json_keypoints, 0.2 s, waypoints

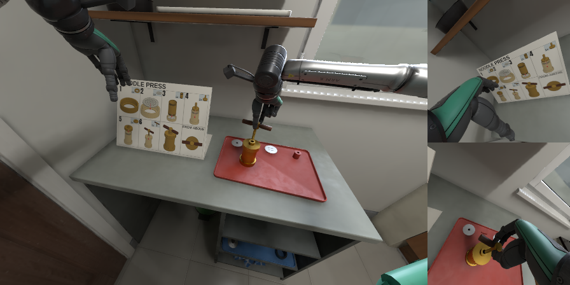R 548 -264 196, 0 1 -100, 74 -67 0, 12, tips 15 32 124, 24 59 125, 6 60 125, -10 43 56, -22 41 51. L 589 138 317, 0 0 -100, -100 0 0, 96, tips 15 12 123, 21 -106 124, 4 -106 125, -13 -107 122, -28 -104 102. Base. Camera 161 -19 451, 76 -18 -63, -21 -98 3
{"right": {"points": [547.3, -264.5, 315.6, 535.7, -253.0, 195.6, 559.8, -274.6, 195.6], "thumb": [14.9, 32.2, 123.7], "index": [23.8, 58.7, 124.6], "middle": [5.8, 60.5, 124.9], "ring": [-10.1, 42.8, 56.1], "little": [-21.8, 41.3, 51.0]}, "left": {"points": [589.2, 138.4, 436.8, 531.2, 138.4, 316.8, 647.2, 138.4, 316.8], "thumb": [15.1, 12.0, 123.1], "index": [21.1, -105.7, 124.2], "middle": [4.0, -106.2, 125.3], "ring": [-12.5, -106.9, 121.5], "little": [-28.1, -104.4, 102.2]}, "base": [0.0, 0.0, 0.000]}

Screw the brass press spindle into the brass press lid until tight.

{"right": {"points": [545.0, -263.5, 314.1, 541.0, -257.3, 193.9, 555.9, -270.7, 194.4], "thumb": [17.1, 56.6, 113.9], "index": [21.5, 47.5, 120.2], "middle": [5.4, 47.8, 118.8], "ring": [-10.2, 43.1, 55.9], "little": [-21.1, 40.6, 51.7]}, "left": {"points": [589.0, 138.4, 436.9, 531.0, 138.4, 316.9, 647.0, 138.4, 316.9]}, "base": [0.1, 0.1, 0.001]}
